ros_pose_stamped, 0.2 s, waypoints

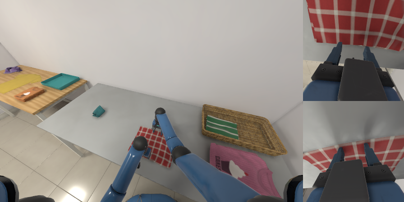R 584 -55 815, -13 5 -99, -35 -94 0, 60. L 387 50 857, 12 -4 -99, -41 -91 -2, 64. Base. Head 0 42. Camera 113 0 1601, 74 0 -67, 0 -100 0
right_pose: {position: {x: 0.5844, y: -0.0551, z: 0.8154}, orientation: {x: -0.982, y: 0.176, z: 0.066, w: 0.012}}
right_gripper: {position: 0.0599}
left_pose: {position: {x: 0.3873, y: 0.0502, z: 0.8566}, orientation: {x: 0.976, y: -0.209, z: 0.065, w: 0.005}}
left_gripper: {position: 0.0641}
base: {forward: 0.0000, left: 0.0000, turn_left: 0.000}
head: {pan: -0.001, tilt: 0.733}

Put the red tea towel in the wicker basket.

right_pose: {position: {x: 0.5837, y: -0.0567, z: 0.8113}, orientation: {x: -0.982, y: 0.176, z: 0.062, w: 0.014}}
left_pose: {position: {x: 0.3832, y: 0.0222, z: 0.8486}, orientation: {x: 0.981, y: -0.185, z: 0.055, w: 0.010}}
base: {forward: 0.0004, left: -0.0001, turn_left: 0.001}
